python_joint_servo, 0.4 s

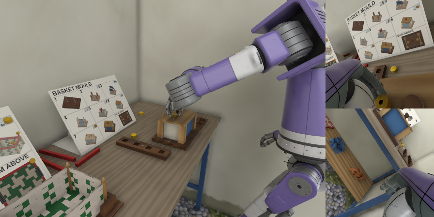R joints -54 19 -4 118 7 -1 -28, 96 -201 769, 31 -18 -93, 80 58 15, 96, tips 15 -12 123, 21 106 124, 4 106 125, -13 107 122. L joints 63 43 -73 117 24 -113 118, 426 214 946, 5 4 -100, -54 -84 -6, 21, tips 16 -29 124, 24 -65 126, 7 -64 125, -10 -43 56. Torso joints 515. Base. Camera -193 823 1303, 71 -61 -36, -64 -77 4
right.servo_j([-0.941, 0.323, -0.065, 2.064, 0.124, -0.015, -0.484])
right.gripper.move(0.096)
right.move_thumb(0.015, -0.012, 0.123)
right.move_index(0.021, 0.106, 0.124)
right.move_middle(0.004, 0.106, 0.125)
right.move_ring(-0.013, 0.107, 0.122)
left.servo_j([1.103, 0.756, -1.274, 2.042, 0.421, -1.981, 2.065])
left.gripper.move(0.021)
left.move_thumb(0.016, -0.029, 0.124)
left.move_index(0.024, -0.065, 0.126)
left.move_middle(0.007, -0.064, 0.125)
left.move_ring(-0.010, -0.043, 0.056)
torso.move(0.515)
base.move(0.000, 0.000, 0.000)

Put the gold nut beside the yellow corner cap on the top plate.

left.servo_j([1.090, 0.754, -1.280, 2.029, 0.407, -1.964, 2.068])
left.gripper.move(0.006)
left.move_thumb(0.016, -0.046, 0.119)
left.move_index(0.023, -0.056, 0.122)
left.move_middle(0.006, -0.057, 0.123)
